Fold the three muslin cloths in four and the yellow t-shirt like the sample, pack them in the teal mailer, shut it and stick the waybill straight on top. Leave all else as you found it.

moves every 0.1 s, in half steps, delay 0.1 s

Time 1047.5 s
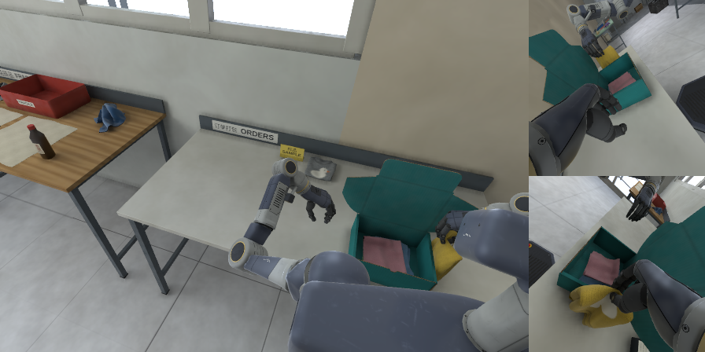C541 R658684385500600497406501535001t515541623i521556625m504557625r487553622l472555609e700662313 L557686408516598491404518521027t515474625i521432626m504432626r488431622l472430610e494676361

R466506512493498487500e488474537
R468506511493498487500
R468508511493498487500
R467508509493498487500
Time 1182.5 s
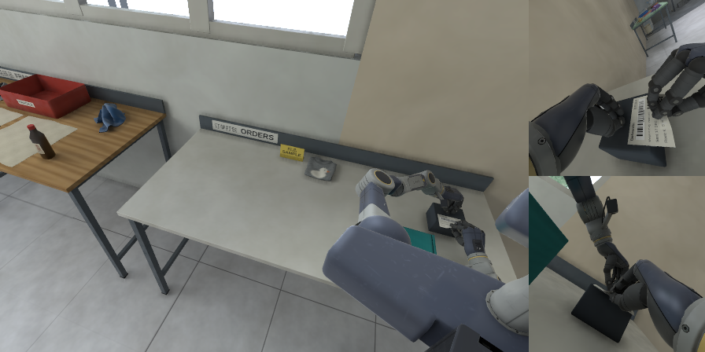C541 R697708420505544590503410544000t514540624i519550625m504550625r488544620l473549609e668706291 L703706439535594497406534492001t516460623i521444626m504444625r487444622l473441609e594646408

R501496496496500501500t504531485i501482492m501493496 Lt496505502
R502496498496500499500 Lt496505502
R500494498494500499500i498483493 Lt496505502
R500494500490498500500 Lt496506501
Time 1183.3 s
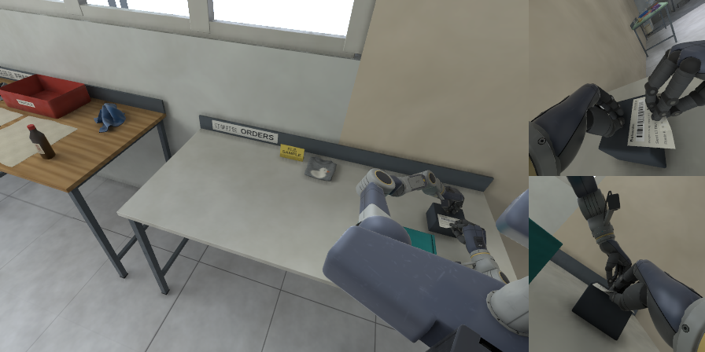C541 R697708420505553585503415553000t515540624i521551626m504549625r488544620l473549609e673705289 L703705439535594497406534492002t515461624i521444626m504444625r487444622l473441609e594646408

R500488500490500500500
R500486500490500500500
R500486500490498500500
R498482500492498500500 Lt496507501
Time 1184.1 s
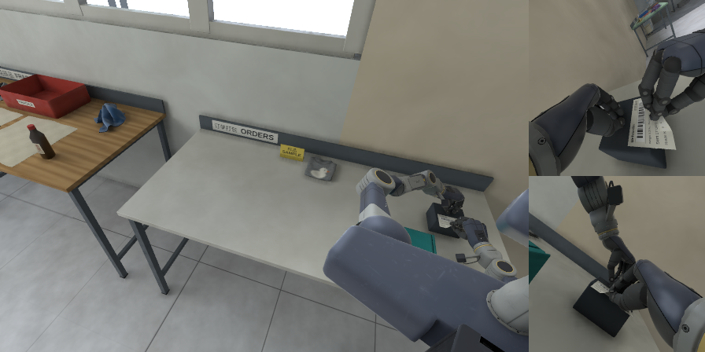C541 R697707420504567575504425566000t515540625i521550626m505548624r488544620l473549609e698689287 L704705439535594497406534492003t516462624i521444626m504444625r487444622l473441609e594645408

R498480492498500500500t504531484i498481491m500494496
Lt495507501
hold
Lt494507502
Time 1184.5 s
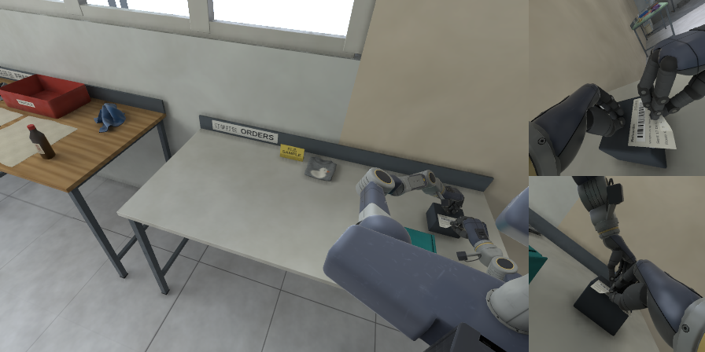C541 R697707420504569573504427568000t516540624i521551626m504548624r488544620l473549609e702685287 L703705439535594497406534492003t516462624i521444626m504444625r487444622l473441609e594645408

Lt494507502
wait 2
R496480493 L499518496
R496478493
R496478491 L499520494t494508501
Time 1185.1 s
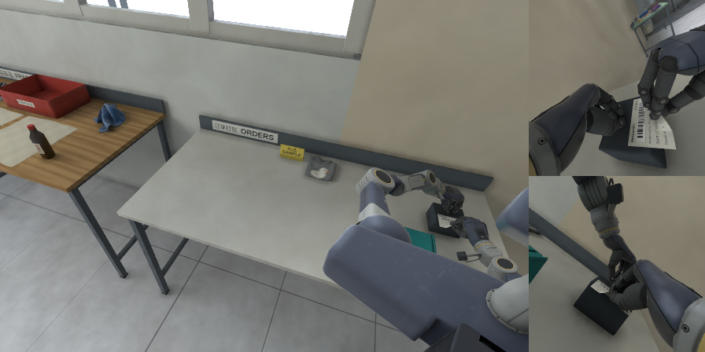C541 R697706420505569573504427569000t516540624i521551626m504549624r488544620l473549609e702685287 L703705439535594497406534492002t516462625i521444626m504444625r487444622l473441609e594645408

R496478491 Lt493508501
R496476491 L499522494
R495476489
R495476489
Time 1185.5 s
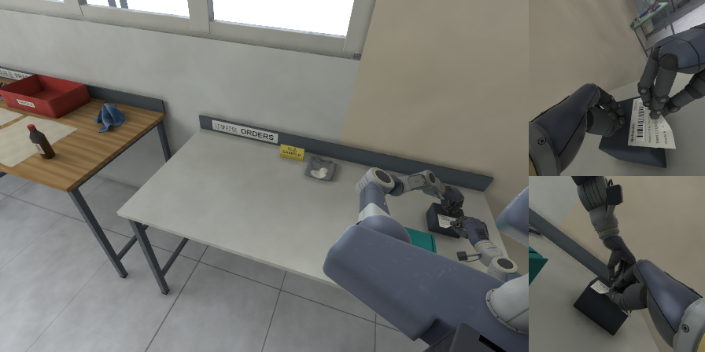C541 R697706420505569573504427569000t516540624i521551626m504549624r488544620l473549609e702684287 L703705439535594497406534492002t516461624i521444626m504444625r487444622l473441609e594645408

R495476489
R495476489 Lt493509502
R495476489 Lt493510502
Lt492510502
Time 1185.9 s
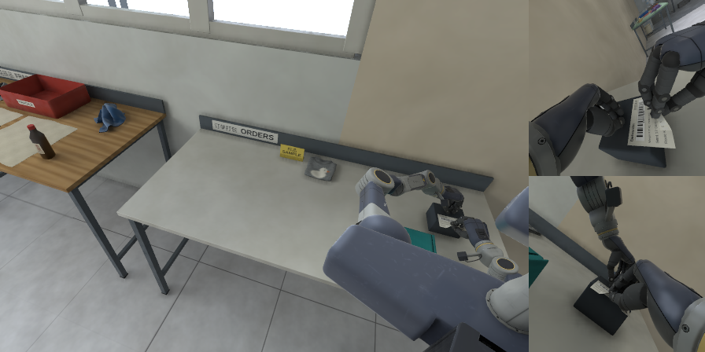C541 R697706420505569573504427569000t516540624i521551626m504549624r488544620l473549609e703684287 L703705439535594497406534492002t516461624i521444626m504444625r487444622l473441609e594645408

hold
R498478490
Lt492511501
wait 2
Lt493511502
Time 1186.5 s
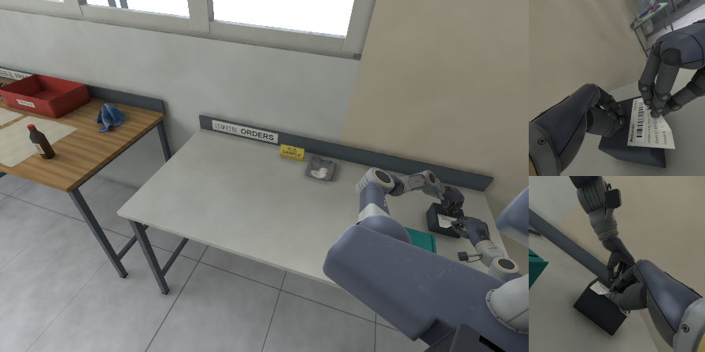C541 R697705419505569573504427568000t516541624i521551626m504549624r488544620l473549609e704683287 L703705439535594497406534492002t515462624i521444626m504444625r487444622l473441609e594645408

Lt493511502
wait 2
R496482493t501516494i499490496m501497498 L499520496
R496486493506498501500t500499500i500499500m500499500 L499518496
R495488495510498500500t500498500i500501500m500501500r500502500l500502500
R497494495512498499500t500498499i500503500m499503500r500503500l500503500 L499516496
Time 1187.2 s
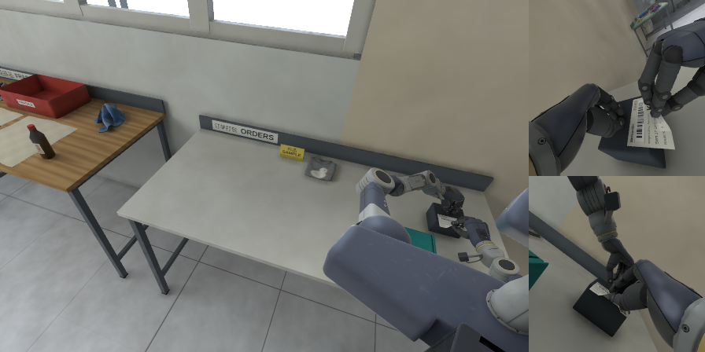C541 R696704419504566575504425566000t515536625i521551626m504548624r488544620l473549609e699689286 L703705439535594497406534492002t514462624i521444626m504444625r487444622l473441609e594646408

R498498498512498499500t501499499i500508501m500505500r500505500l499505500 L500514498
R501510496512500499500t501497499i500513501m500510500r500510501l500512500 Lt495510502
R503516493512502499500t501488499i500519500m500517501r499520502l500517500 L498514500t496510502
R503520493512502499500t501485499l500514500
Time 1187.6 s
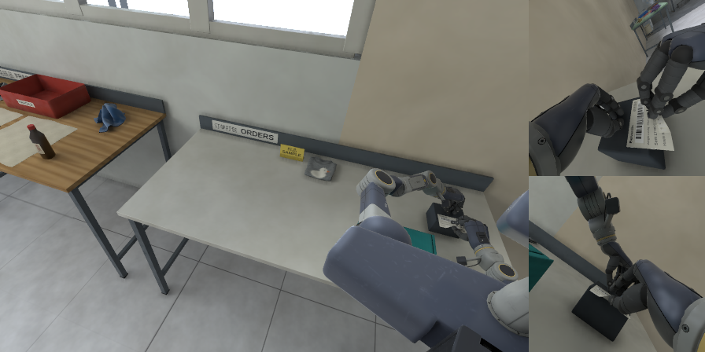C541 R696705418504559581503419559012t516532624i521560627m504559624r488555621l473561609e681702286 L704705438535594497406534492003t513462624i521444626m504444625r487444622l473441609e595646408

R505514495512500499500t500485499i500509499r500512501l500508500 Lt497509502
R507510492512500499500t498490499r500506500l500505500 L498514500
R510508488512502499500t498491500 Lt497509502
R512506487512502499500t499502501m501500500
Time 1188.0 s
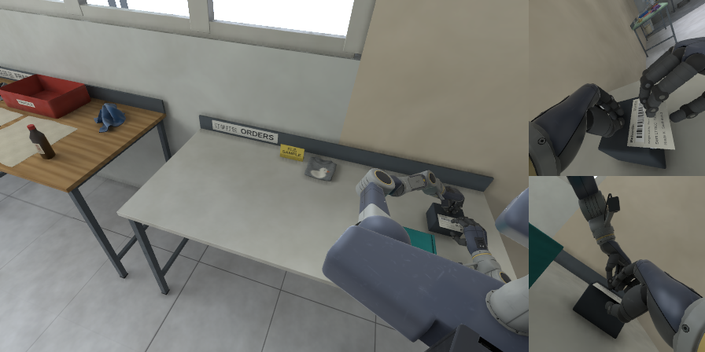C541 R697708418504552585502415552035t516519623i521568626m503568625r487567621l473570609e672706288 L704705439535594497406534492003t514462624i521444626m504444625r487444622l473441609e594646408

R513504493510500500500t500507501
R516502497508500500500t500508501 Lt497509502
R520500496506500501500
R523500493
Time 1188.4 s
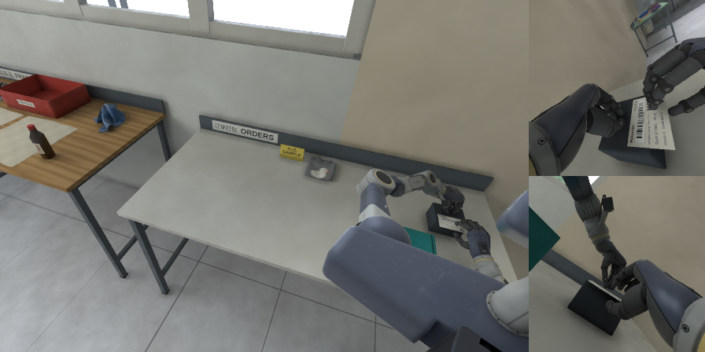C541 R700708416505546589503411546029t515524624i521568626m504568625r487569621l473571609e669707289 L704705439535594497406534492003t515462624i521444626m504444625r487444622l473441609e595646408

R525498494502500500500
R526500496502500500500 Lt497508502
R520500498502500500500
R514500497
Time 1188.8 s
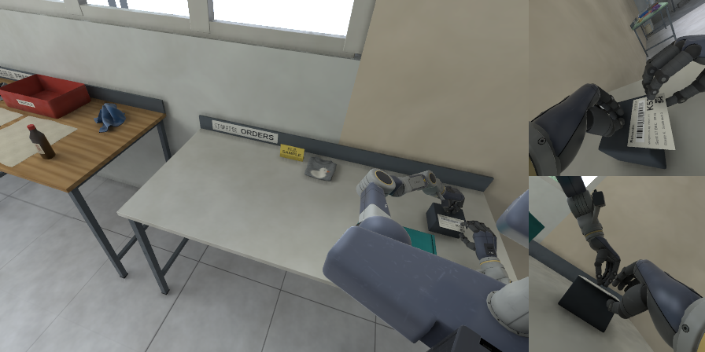C541 R705708415505544590502410544028t515525624i521568626m504568625r487569621l473571609e670706290 L704705439535594497406534492003t515462624i521444626m504444625r487444622l473441609e595646408

R508500498
R502500500 Lt497508502
hold
Lt498508502
hold
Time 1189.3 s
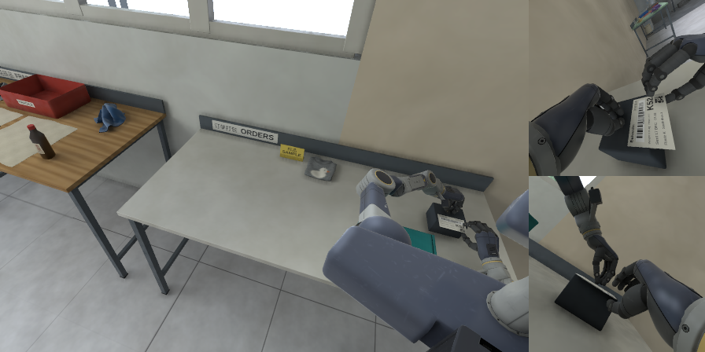C541 R706708415505544590502410544028t515525624i521568626m504568625r487569621l473571609e671706290 L703705439535594497406534492002t515462625i521444626m504444625r487444622l473441609e595646408

hold
R502502500
R502504502 Lt497509501
hold
hold
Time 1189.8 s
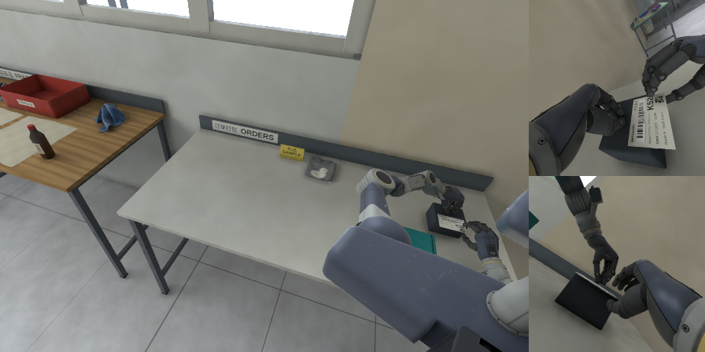C541 R707709415505544590502410544028t515525624i521568626m504568625r487569621l473571609e671705290 L704705439535594497406534492003t515462624i521444626m504444625r487444622l473441609e595646408

hold
Rt500501500i500499500r500499500
Rt500505500i500494500m500496500r500495500l500495500
hold
Rt500505500i500494500m500496500r500495500l500495500 Lt497508502
Rt500504500i500494500m500496500r500495500l500495500
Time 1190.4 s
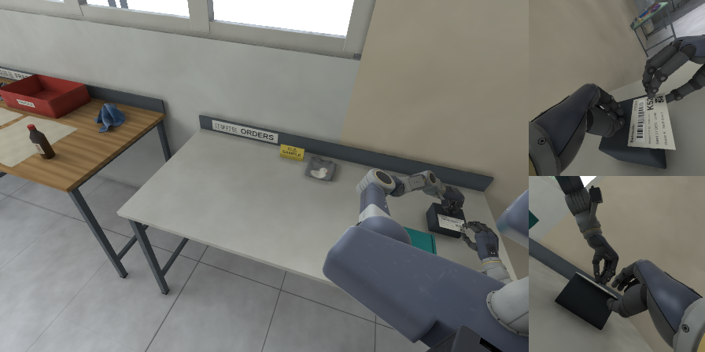C541 R707709415505544590502410544021t515529624i521564626m504565625r487565621l473567610e671705290 L704705439535594497406534492003t515462624i521444626m504444625r487444622l473441609e595646408

Rt500504500i500494500m500496500r500495500l500495500
Rt500504500i500494500m500496500r500495500l500494500
Rt499505500i500494500m500495500r500495500l500494500
Rt499505500i500494500m500495500r500495500l500494500
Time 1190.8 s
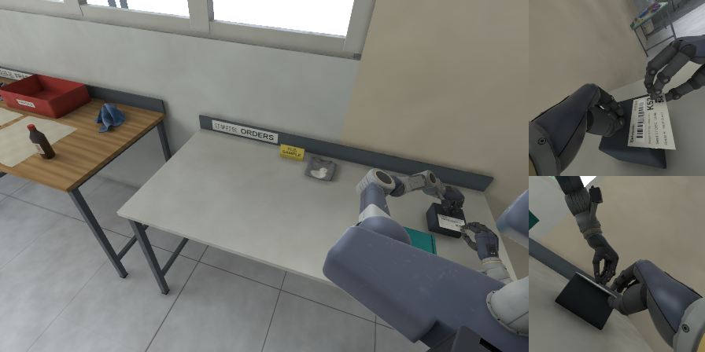C541 R707709415505544590502410544010t516534624i521557626m504560625r487559622l473561610e671705290 L704705439535594497406534492003t515462624i521444626m504444625r487444622l473441609e595646408

Rt500505500i500494499m500495500r500495500l500494500
Rt500505500i500496499m500495500r500495500l500495500
Rt500505500m500495500
Rt500502499m499500500r500496500l500497500
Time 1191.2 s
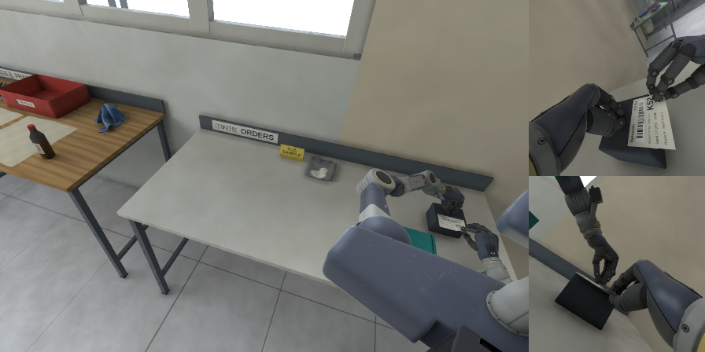C541 R707709415505544590502410544001t515538625i521552626m504555625r487553622l473554610e671705290 L704705439535594497406534492003t515462624i521444626m504444625r487444622l473441609e595646408

Rt501510496i500493498m500500499r500496500l500496500
Rt502517493i499489496m500498498
Rt503522490i499486494m500496497 Lt497508501
Rt502521491i498485493
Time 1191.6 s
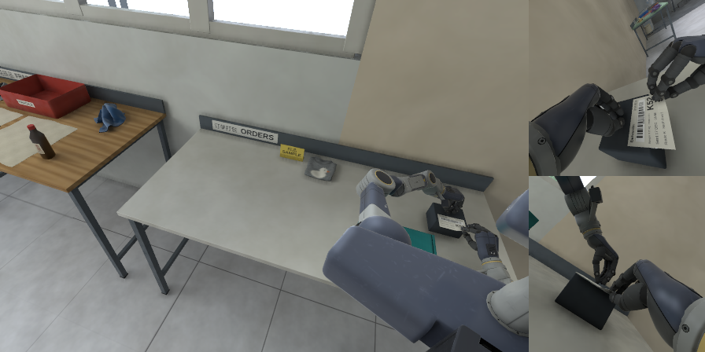C541 R707709415505544590502410544000t515540624i522552626m504553625r487549622l473550610e671705290 L704705439535594497406534492003t515462624i521444626m504444625r487444622l473441609e595646408

Ri498484493m500495498r500499500
R500502500500500500500t502519492 Lt497507502
hold
hold
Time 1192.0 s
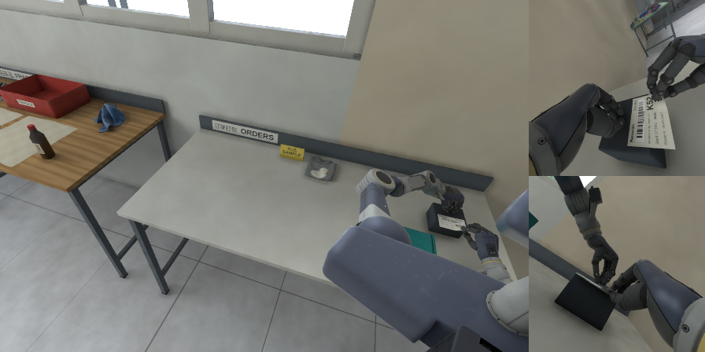C541 R707708415505544590502410544000t515542623i522552626m504553624r487547622l473549610e671705291 L703705439535594497406534492003t515462624i521444626m504444625r487444622l473441609e595646408

hold
hold
R500502500498500500500
R500500500496500501500
R500500502494500499500
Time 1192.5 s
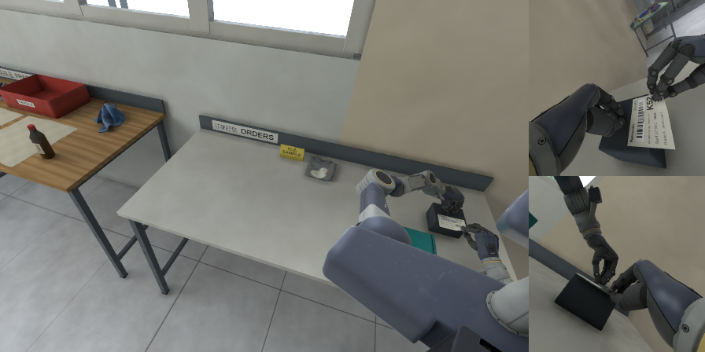C541 R707708415505544590503410544000t515542623i522552626m504553624r487547622l473549610e671705290 L703705439535594497406534492002t515462624i521444626m504444625r487444622l473441609e595646408

R500498502492500500500
R500496502490500500500
R501496504490500500500
R501496504490500500500
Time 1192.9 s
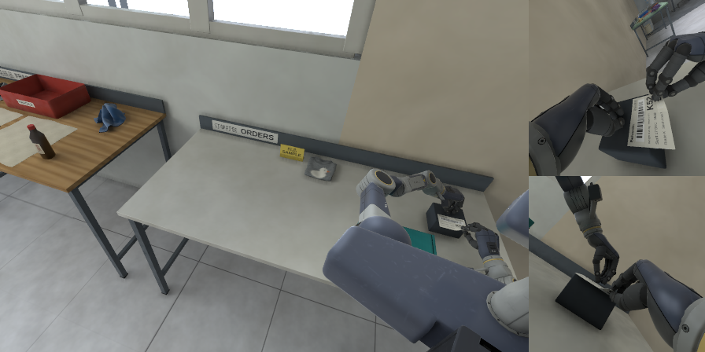C541 R707708416505550587503413550000t515542624i522552626m504552624r487547622l473549610e674705289 L703705439535594497406534492002t515462624i521444626m504444625r487444622l473441609e595646408

R501494504490500500500
R503494505488500501500
R503494505488500501500 Lt498507502
R501494504490500500500
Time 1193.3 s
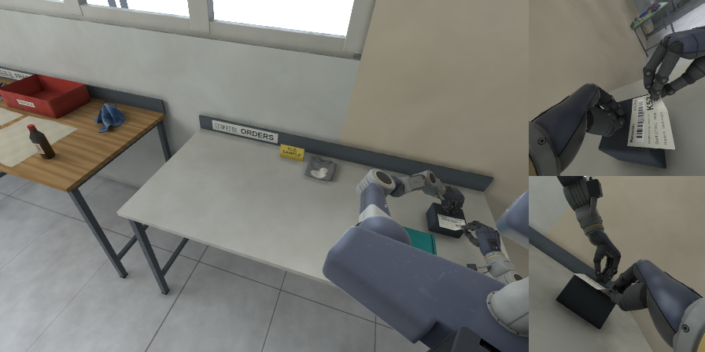C541 R707707416504556583503417556000t516542624i522552626m504552624r487547622l473549610e677704288 L703705439535594497406534492002t515462624i521444626m504444625r487444622l473441609e595646408

R501492504490500500500i498483492
R501492504490500500500 Lt498508501
R501490504490500500500
R501490504490500500500
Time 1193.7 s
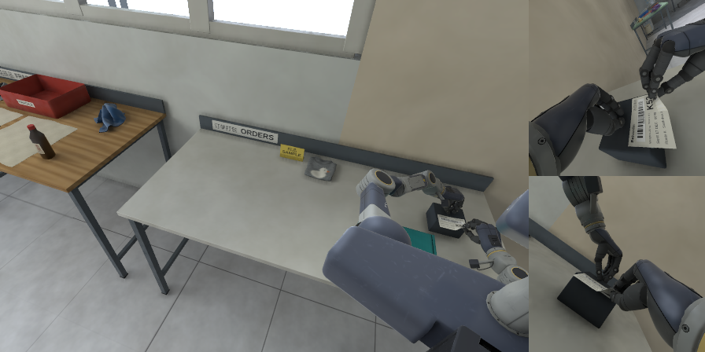C541 R707706417504563577504423563000t514542623i517552625m504552624r487547622l473549610e687699286 L703705439535594497406534492002t515462624i521444626m504444625r487444622l473441609e595646408

R500492502492500500500
R500494502494500499500t502518492i503484493
hold
R502496500498500500500
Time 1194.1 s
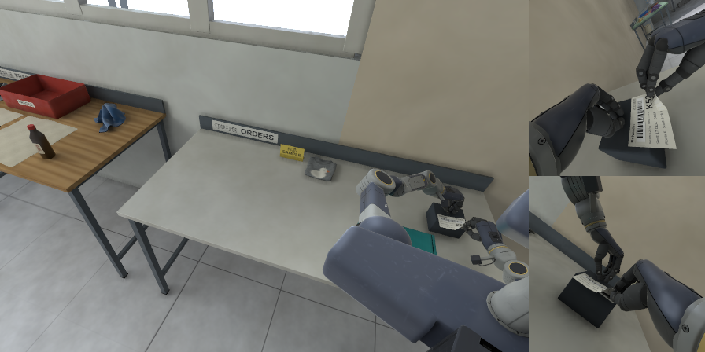C541 R707705417504567574504426567000t515542623i517552625m504552624r487547622l473549610e693695286 L703705439535594497406534492003t515462624i521444626m504444625r487444622l473441609e595646408

hold
hold
hold
Rt501517493i502483493
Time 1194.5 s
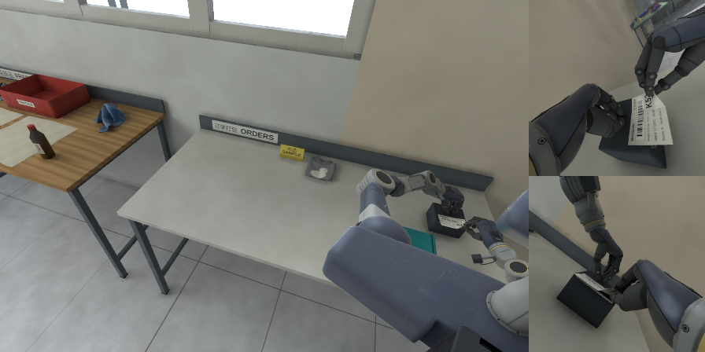C541 R707705417504568573504427568000t514542623i517552625m504552624r487547622l473549610e694693286 L704705439535594497406534492003t515462624i521444626m504444625r487444622l473441609e594646408

Lt497507502
R498500498
R496500499
Rt499518493i498486494m501494497
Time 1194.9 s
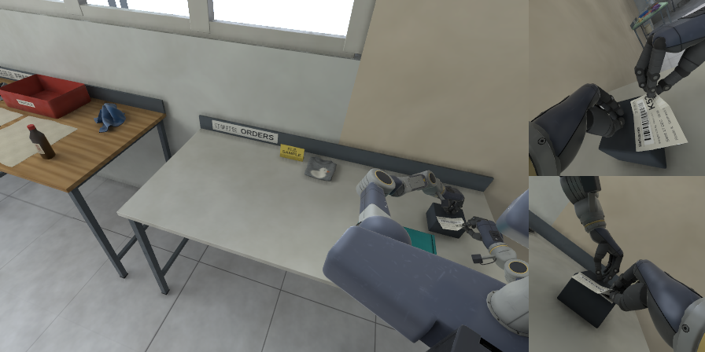C541 R707705417504568573504427568000t515542624i522550626m503553625r487547622l473549610e694693286 L703705439535594497406534492003t515462624i521444626m504444625r487444622l473441609e594646408

hold
hold
R500496500t499515494i497488495m501495497
R500492498t499511496i497490496
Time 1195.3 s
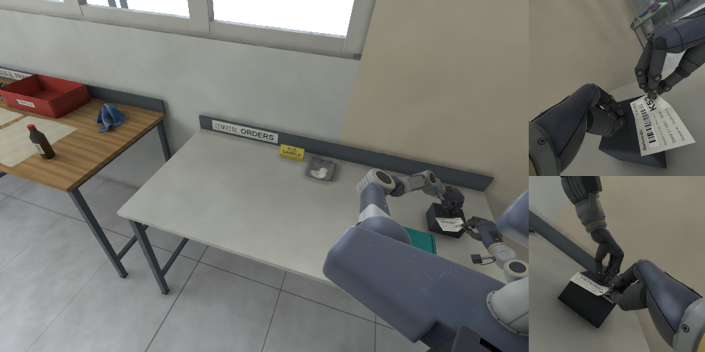C541 R707705417504568573504427568000t515542624i523550626m504554625r487547622l473549610e695693286 L703705439535594497406534492002t515462624i521444626m504444625r487444622l473441609e594646408

R500488498
R499486496e508492498 Lt498507502
R497482497e508494498
R497480497e508494498
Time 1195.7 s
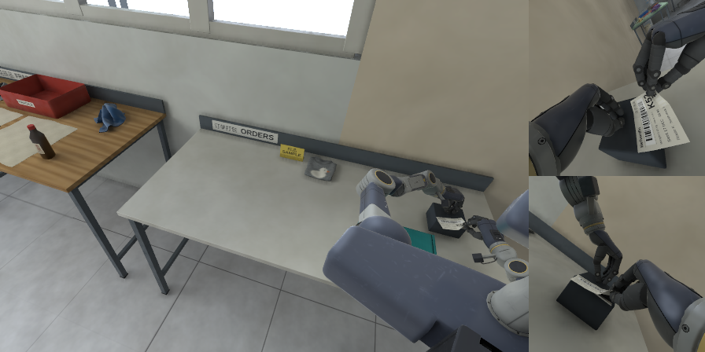C541 R707702417504568573504427568000t515541624i521550626m505554625r487547622l473549610e697691285 L703705439535594497406534492002t515462624i521444626m504444625r487444622l473441609e594646408

R497480495e503498497
R496482493e497504497
R496484493502500500500e495506497
R494482493502502500500e493508495
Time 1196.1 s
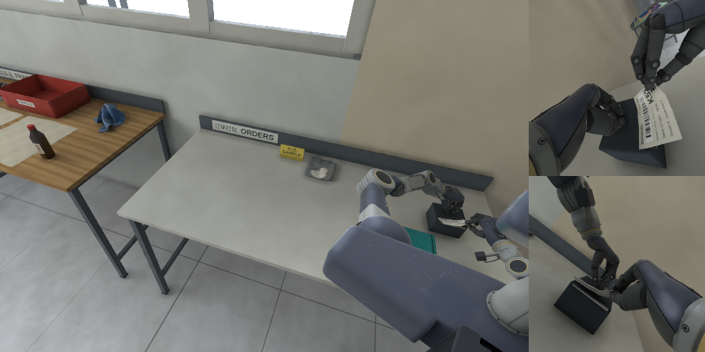C541 R706698416504568573504427568000t515541624i521550626m505554625r487547622l473549610e696692284 L703705439535594497406534492002t515462625i521444626m504444625r487444622l473441609e594646408

R494484491502502500500e489510494 L497510497
R492484490504502501500e487514495 L495504497
R491484488504502499500e486516493 L493494497t498508501
R491484486504502499500e484514493 L489484498
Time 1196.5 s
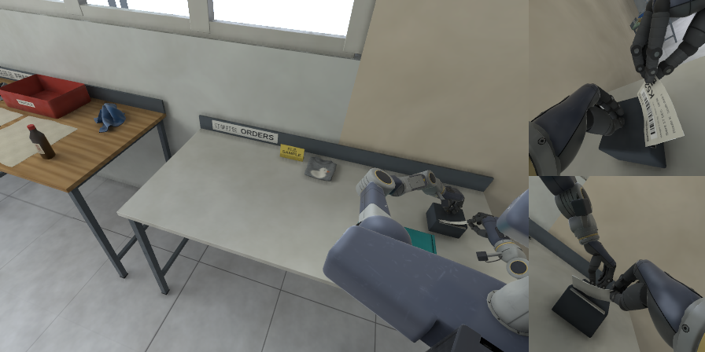C541 R705695414505566575505425566000t515541624i521550626m505554625r487547622l473549610e694694283 L703705439535594497406534492002t515462625i521444626m504444625r487444622l473441609e594645408

R489484486e485512495 L485474497
R491486488502502500500e489510496 L487472497t501498500
R492492490502502500500 L491480496t501494499
R496494493 L494486499t502494499
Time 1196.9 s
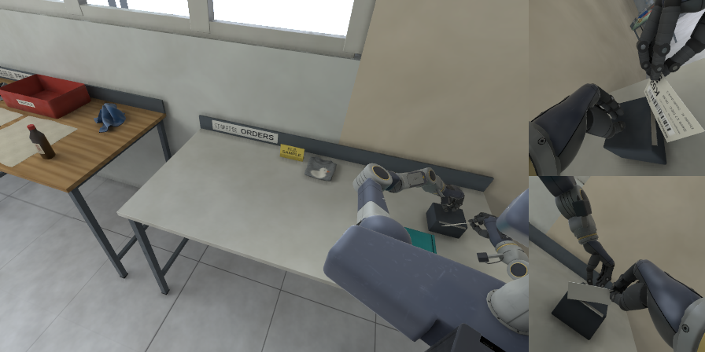C541 R704692412506565576505424565000t515541624i521550626m505554625r487547622l473549610e691698281 L701701439534594498406534492009t513469626i521444626m504444625r487444622l473441609e591642410

Lt501496499
hold
R497498497 L499498496
hold
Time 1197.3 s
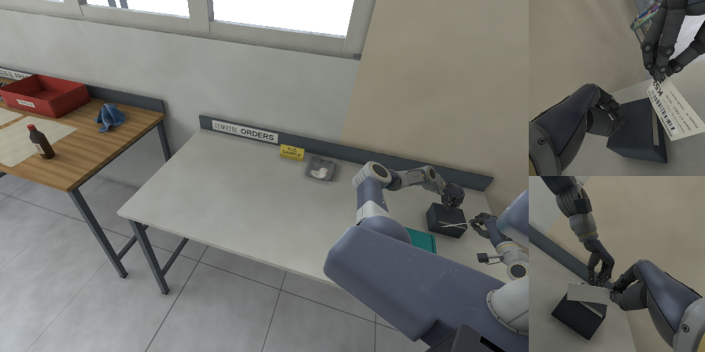C541 R703692411507565576506424564000t515541624i521550626m505554625r487547622l473549610e690699281 L701699439534594497406534492003t515463624i521444626m504444625r487444622l473441609e590640410

R498498498 L498496498
L492492500
L482484502
L471476506
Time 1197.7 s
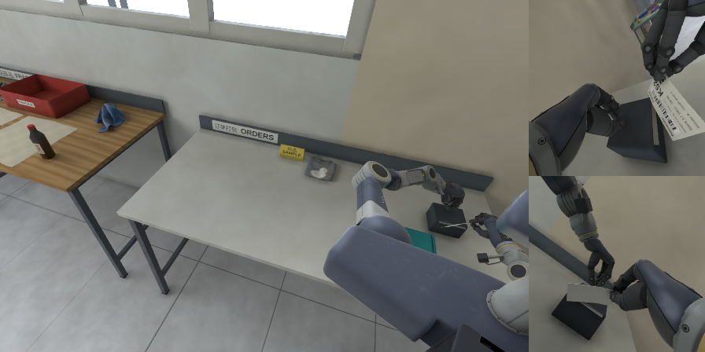C541 R703692411507565576506424564000t515541624i521550626m505554625r487547622l473549610e690699281 L700699439534594497406534492003t515463624i521444626m504444625r487444622l473441609e589640410

L461468509
Rt501511496i499489495 L453462508
R497498497 L448462507
R492494493502502502500 L446466506
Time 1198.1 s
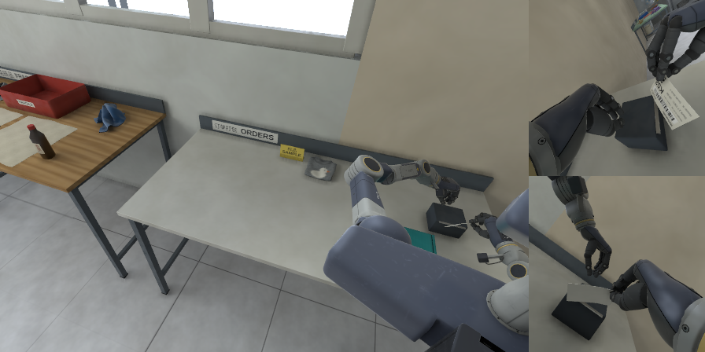C541 R703692411507565576506424564000t515541624i522550625m505554625r487547622l473549610e690699281 L691691441534594498406534492003t515463624i521444626m504444625r487444622l473441609e578633412

R487488488 L444470504
R480480484503504503500 L442476505500502502500
R473474479504504507500 L441480503498504502500
R466472477504506509500 L440484497498506502500
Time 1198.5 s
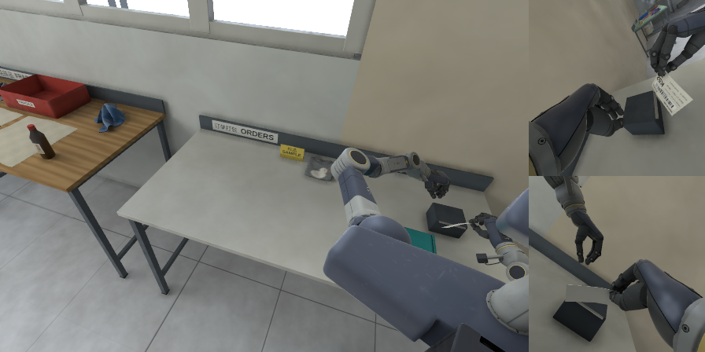C541 R701689409507563577508423563000t516541624i523550625m505554625r487547622l473549610e685702280 L680686443534594498406534493003t515463624i521444626m504444625r487444622l473441609e570629412

R464470475506508509500 L437484493499506504500
R461474474506508507500 L434484490499506504500
R460480474504506507500 L433486486499506504500
R458486476504506509500 L433488484499506504500
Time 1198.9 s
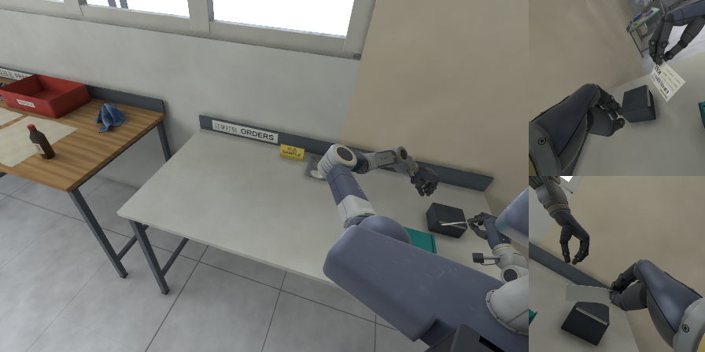C541 R692683404507561579517421559000t516541624i523550625m505554625r487547622l473549610e671709279 L664683442531595496405531497003t515463624i521444626m504444625r487444622l473441609e555625410

R458492476506506509500 L434490480499506504500e446500487
R455496479506506507500 L436490477499506504500e446510487
R453496482504506507500 L438492477499506504500e451502484
R451496482504506507500 L441496474497508505500
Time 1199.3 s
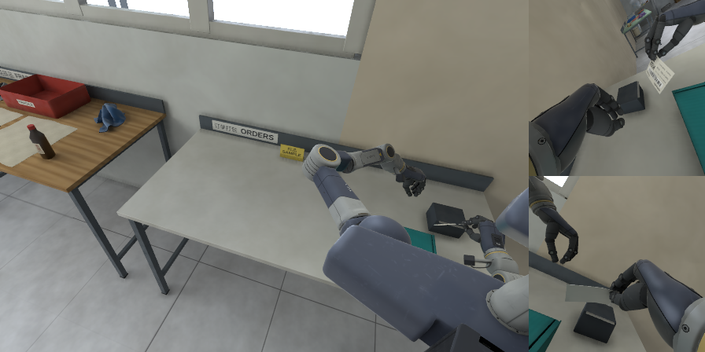C541 R682681399507558581525420555000t516541624i523550625m505554625r487547622l473549610e660712276 L650681438528596494404528501003t515463624i521444626m504444625r487444622l473441609e542624407

R449498482503504505500 L445496473497508505500
R447498483503504505500 L448498470499508504500
R448498485504506507500 L448502466499508506500
R448498485506506507500 L449504462499508506500
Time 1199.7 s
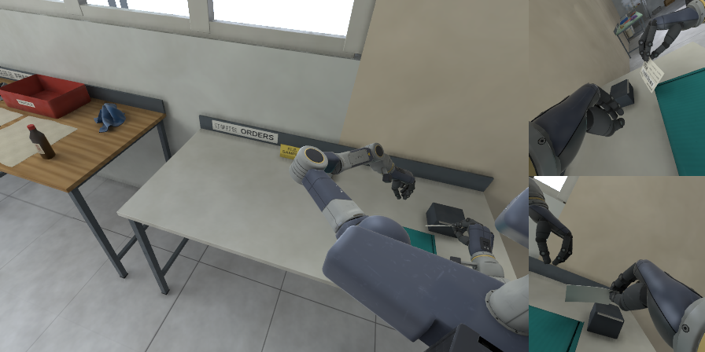C541 R672681396507557582530421553000t516541624i523550625m505554625r487547622l473549610e654713274 L639681433525597492403525505003t515463624i521444626m504444625r487444622l473441609e535623404

R450498484506506507500 L450506460499508506500
R450498484504504507500t501512496m500494496 L450510458499510506500
R449498482503504505500 L451512455499510506500
R449502482503504505500 L458510458499508504500
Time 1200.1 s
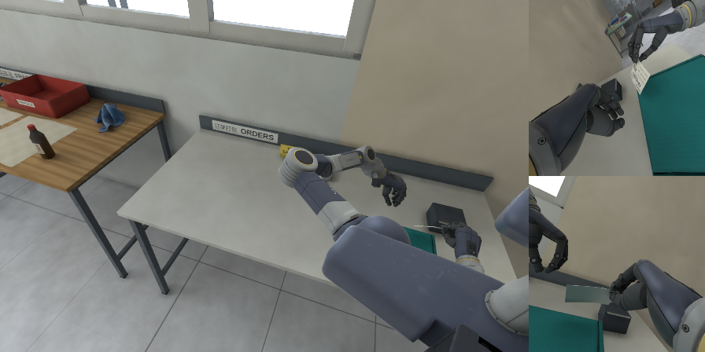C541 R661680394507555583536421549000t516541624i523550625m505554625r487547622l473549610e650713270 L627682425520598490403521512003t515463624i521444626m504444625r487444622l473441609e527621398

R451504482503504505500 L465510461499506504500
R453506482503504505500 L475508469501506504500
R453510482503504505500 L483506477500504502500
R453516482503504505500 L491502488
